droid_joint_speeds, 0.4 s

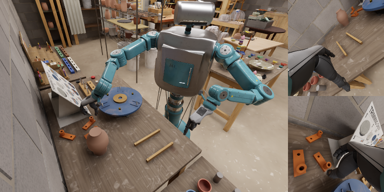R joints 83 26 -81 52 41 -88 99, 655 -344 82, -1 0 -100, 34 -94 -1, 50, tips 15 14 124, 24 79 125, 6 79 125. L joints 48 55 -46 121 49 -71 31, 483 218 112, 0 -1 -100, -92 39 0, 72, tips 15 12 123, 16 -106 124, 6 -44 74. Torso joints 288. Base. Camera 1059 223 706, -70 -37 -61, -48 87 3

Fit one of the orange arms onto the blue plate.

[-0.08, -0.05, -0.01, -0.12, -0.05, 0.11, 0.04, 0.60, 0.000, 0.016, 0.000, 0.000, -0.020, 0.001, 0.000, -0.015, 0.000, 0.00, 0.00, 0.00, 0.00, 0.00, 0.00, 0.00, 0.25, 0.000, 0.000, 0.000, 0.000, 0.000, 0.000, 0.000, 0.000, 0.000, 0.000, 0.000, 0.000, 0.000]
